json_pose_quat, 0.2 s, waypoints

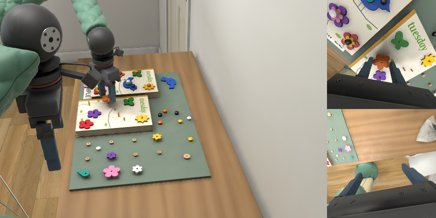R 494 -473 343, 0 0 -100, 0 -100 0, 110. L 596 99 73, 0 0 -100, 56 -83 1, 47. Camera 595 -1037 775, 14 82 -56, 98 -18 -1
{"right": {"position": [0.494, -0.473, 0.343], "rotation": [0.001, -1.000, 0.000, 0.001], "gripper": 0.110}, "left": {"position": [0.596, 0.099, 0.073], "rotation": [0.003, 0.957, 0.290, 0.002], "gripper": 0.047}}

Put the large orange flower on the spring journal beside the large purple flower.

{"right": {"position": [0.494, -0.474, 0.343]}, "left": {"position": [0.593, 0.108, 0.071], "rotation": [-0.002, 0.959, 0.282, 0.001], "gripper": 0.035}}
